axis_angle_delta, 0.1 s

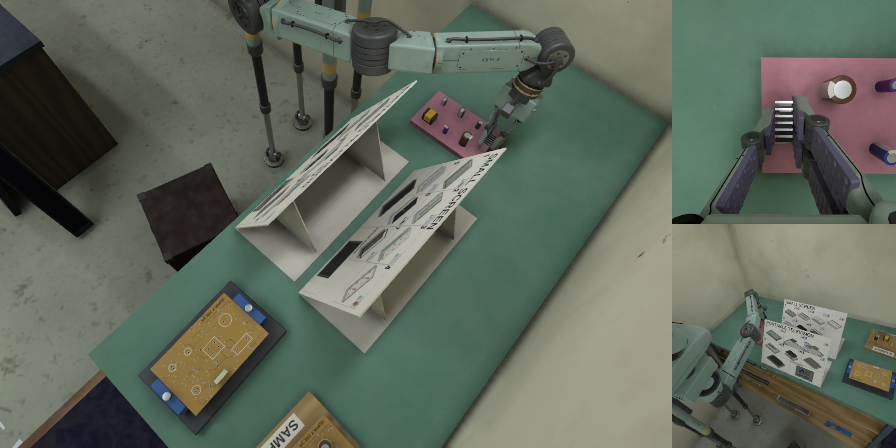R 218 660 48, 29 -6 -95, -22 -98 0, 15. Base. Camera 945 588 925, -35 -16 -92, -48 88 3

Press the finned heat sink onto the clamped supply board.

position: 0.0 0.0 0.0; rotation: 0.60 0.74 0.30 0.1; gripper: 0.0
